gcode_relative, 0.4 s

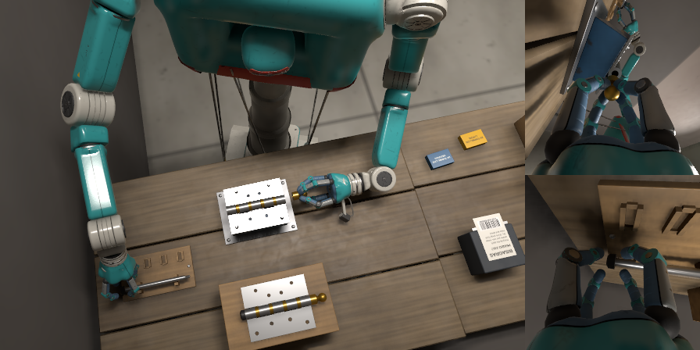R 625 -275 903, 50 1 -87, 34 92 21, 36, tips 0 -25 123, 25 0 123, 0 24 123, -25 0 123. L 315 136 930, 35 -94 0, 90 34 25, 10, tips 0 11 122, 13 0 122, 0 -12 122, -11 0 121. Base. Camera 619 85 1943, -32 -6 -95, -17 99 0

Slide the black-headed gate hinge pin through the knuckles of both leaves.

T1 G91 G1 X4.3 Y0.2 Z-7.7 A0.0 B0.0 C0.0 S36.1
T2 G91 G1 X0.0 Y0.0 Z0.0 A0.0 B0.0 C0.0 S0.0
